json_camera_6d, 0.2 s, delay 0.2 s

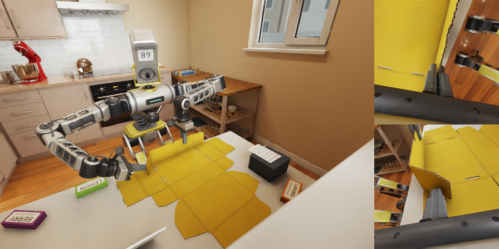R -188 187 731, 74 16 66, 58 35 -74, 0. L -16 85 867, 4 89 45, -57 -35 74, 3. Base. Camera 1309, -3 -89 -45
{"right": {"position": [-0.188, 0.187, 0.731], "rotation": [0.351, -0.921, -0.167, 0.577, 0.354, -0.737], "gripper": 0.000}, "left": {"position": [-0.016, 0.085, 0.867], "rotation": [-0.818, 0.289, -0.498, -0.574, -0.352, 0.739], "gripper": 0.003}, "base": [0.000, 0.000, 0.000]}

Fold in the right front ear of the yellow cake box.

{"right": {"position": [-0.128, 0.175, 0.750], "rotation": [0.310, -0.943, -0.121, 0.686, 0.310, -0.659], "gripper": 0.000}, "left": {"position": [-0.015, 0.086, 0.869], "rotation": [-0.822, 0.287, -0.492, -0.569, -0.362, 0.739], "gripper": 0.000}, "base": [0.000, 0.000, 0.000]}
